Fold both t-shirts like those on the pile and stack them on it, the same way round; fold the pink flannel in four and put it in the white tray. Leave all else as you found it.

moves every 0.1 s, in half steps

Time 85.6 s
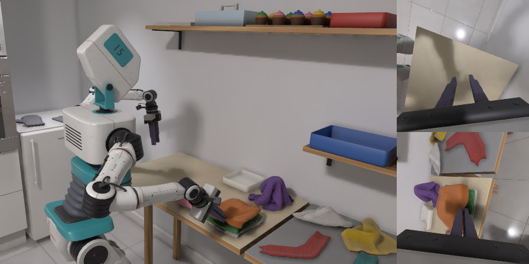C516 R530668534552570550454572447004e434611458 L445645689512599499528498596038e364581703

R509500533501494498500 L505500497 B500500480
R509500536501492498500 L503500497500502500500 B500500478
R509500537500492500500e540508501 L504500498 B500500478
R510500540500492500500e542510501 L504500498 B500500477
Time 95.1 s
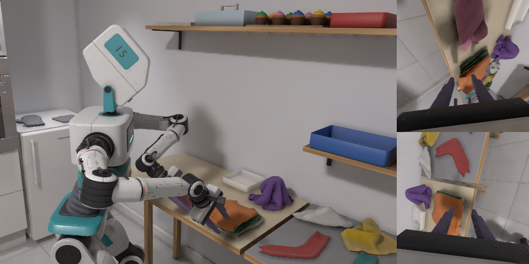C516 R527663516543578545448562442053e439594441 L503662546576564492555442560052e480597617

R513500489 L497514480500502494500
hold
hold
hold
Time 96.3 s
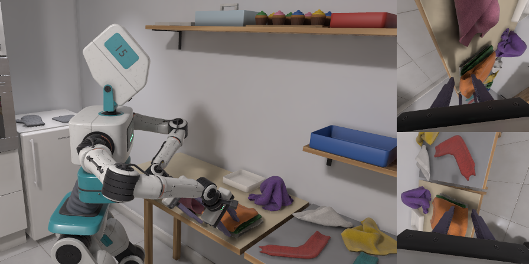C516 R538669521543579544448562441053e452593447 L514671542578562492554440559052e480602615

R509516509 L516510501
R508512507 L510506501
L506504500
hold
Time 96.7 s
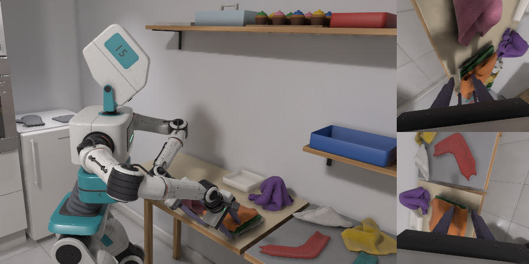C516 R539671523543579544448562441053e455593449 L516672543578562492554440559052e480603616

hold
R500500500500500500493 L500500500500500500493
hold
hold
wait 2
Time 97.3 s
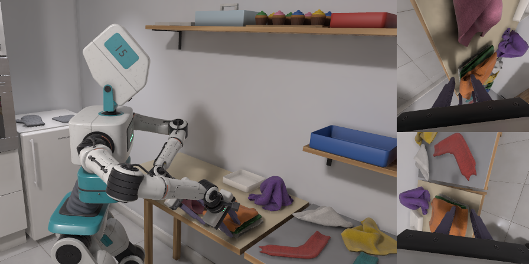C516 R539671523543579544448562441046e455593449 L516672543578562492554440559046e480603616

hold
R500500500500500500492 L498500500500500500492
hold
R500500500500500500497
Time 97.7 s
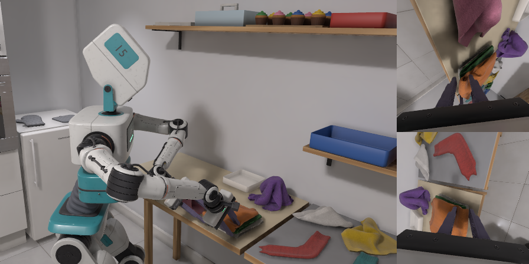C516 R539671523543579544448562441038e455593449 L516672543578562492554440559038e480603616

R500500500500500500491 L500500498498500500491
hold
hold
hold
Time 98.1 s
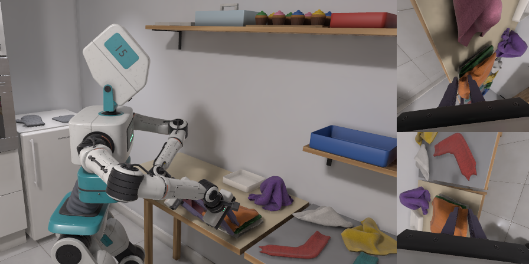C516 R539671523543579544448562441029e455593449 L516671543579561492553440560029e480603616

R500502498500500500492 L500504500500500502490
hold
R500502500500500500497
hold
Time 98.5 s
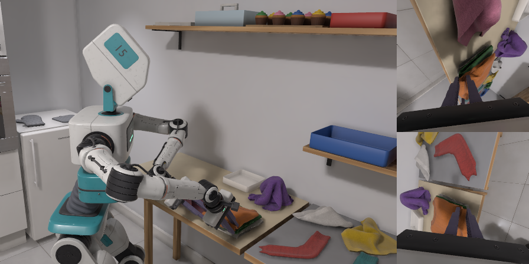C516 R539671523543578545448562441019e454593449 L516671543579561492553440560022e480603616

hold
hold
R500502500500500502493 L498506500500500502490
hold
hold
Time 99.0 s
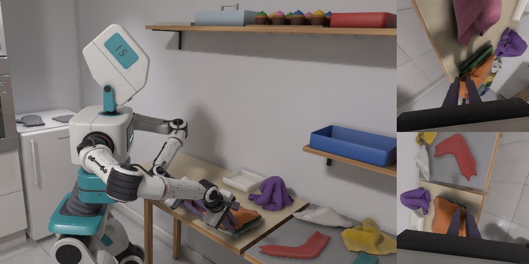C516 R539671522543578545448562442014e454593449 L516671542579561491553440560019e480603616

hold
hold
R502504498498500500493 L504508504502500502492
R500504498498500500493 L502510504502500504493
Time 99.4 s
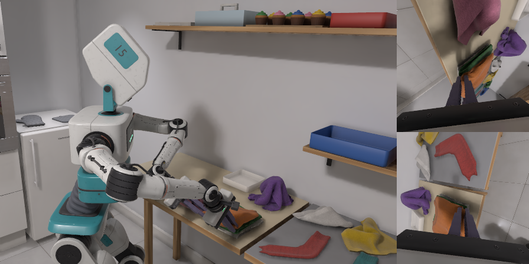C516 R539670523543578545448562441010e454593449 L516670542579561491553440560010e480602616

R500508498500500502495 L502512504500500504495
R500508500500500502495 L502512504500498504495
R500508500498500502495
hold
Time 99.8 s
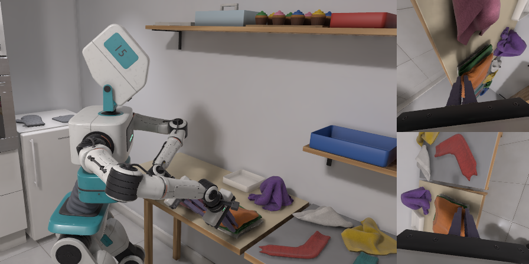C516 R539670523543578545448562441008e454593449 L516670542579561491553440560008e480602616

hold
hold
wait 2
R500496500 L500500506
R500484500 L499488508500500504500e503482510
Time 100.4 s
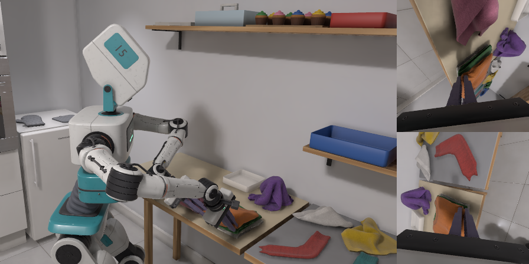C516 R539669523543579544448562441008e454593449 L516669543578562492553440560008e480602616

R502474504498500502500 L499478508498500504500
R504470506498500502500 L501470508498500504500
R507468509498500502500 L505466510
R507466509498500502500 L505466510
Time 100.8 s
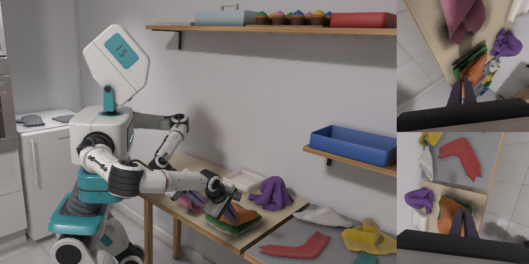C516 R540663524542580543447560440008e455591449 L516663545577563491555442560007e481598620

R507466509498500502500e509482509 L505466510498500502500
R507466509498500502500e511480511 L505466510
R509464511498500504500e513478513 L509464515498498504500
R511462513496500506500 L511460515496498506500
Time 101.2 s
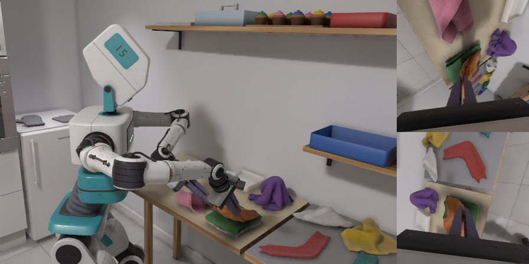C516 R542655526540582541445557439008e457586451 L518655547575565490556445562007e482593625

R513460517494500506500 L513458519493498508500
R517456519492500505500 L515458521493498508500
R519456521493500508500 L516458523495500508500e499476542
R520456523493500508500 L520456523495500508500e497472542
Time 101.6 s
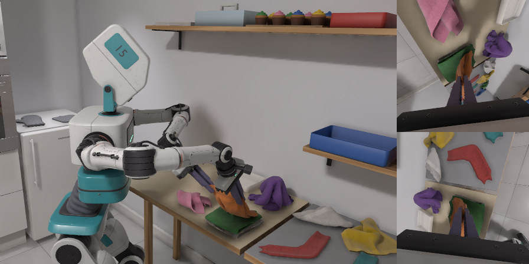C516 R546645531535586537443551436008e463581457 L521645552571569487559451564007e482589634

R522458526494500506500 L522456526494498506500
R524458528494500506500 L522458528494498506500
R524462526494500506500 L522464528495500508500
R522466526494500506500 L524466528495500508500
